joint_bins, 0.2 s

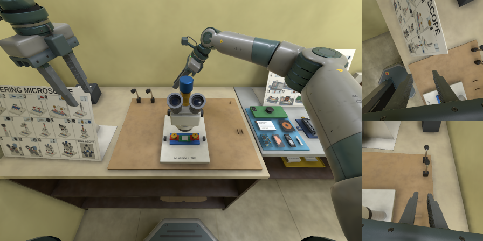R joints 92 20 -92 70 -67 62 -38, 748 27 150, 7 56 -83, 99 -13 -1, 24. L joints 118 57 -90 120 115 -103 -37, 468 299 300, 0 -1 -100, 98 -21 0, 53. Torso joints 616. Base. Head 0 48. Camera 135 2 560, 67 0 -74, 0 -100 0

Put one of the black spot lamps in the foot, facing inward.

118 109 136 98 134 130 102 47 129 128 127 128 128 128 128 105 128 128 128 128 128 128
